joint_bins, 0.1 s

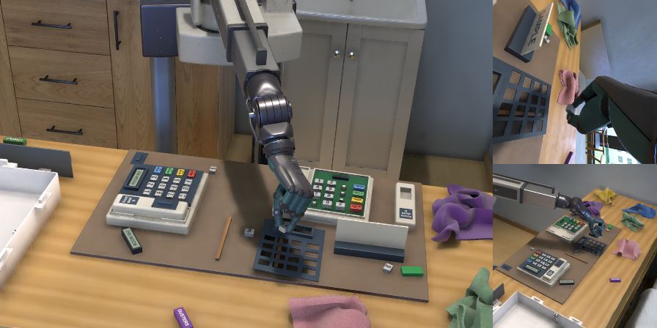R joints -4 84 160 6 -36 -52, 830 53 122, 35 -36 -86, 74 67 2, 0, tips 15 40 121, 15 66 123, 7 32 70, -8 28 64, -17 31 56. Torso joints 711. Base. Camera 1986 -190 1025, -83 12 -54, 12 99 3

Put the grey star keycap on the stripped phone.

129 128 131 160 116 84 1 128 128 128 128 128 128 128 128 128 128 128 128 128 128 128 128 128 128 128
